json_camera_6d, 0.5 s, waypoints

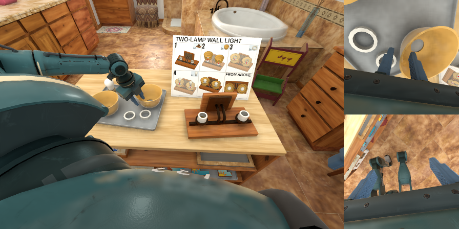R 333 109 214, 0 66 75, 79 46 -40, 110. L -157 -70 654, 16 48 86, 61 -73 30, 32. Base. Head 38 49. Camera 516, 0 -66 -75
{"right": {"position": [0.333, 0.109, 0.214], "rotation": [0.610, -0.597, 0.521, 0.792, 0.460, -0.401], "gripper": 0.110}, "left": {"position": [-0.157, -0.070, 0.654], "rotation": [-0.776, -0.476, 0.413, 0.610, -0.734, 0.300], "gripper": 0.032}, "base": [0.000, 0.000, 0.000], "head": [0.656, 0.854]}

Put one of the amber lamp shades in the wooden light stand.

{"right": {"position": [0.332, 0.109, 0.214], "rotation": [0.610, -0.597, 0.521, 0.792, 0.460, -0.401], "gripper": 0.110}, "left": {"position": [-0.153, -0.057, 0.676], "rotation": [-0.776, -0.477, 0.413, 0.610, -0.734, 0.299], "gripper": 0.032}, "base": [0.000, 0.000, 0.000], "head": [0.656, 0.854]}
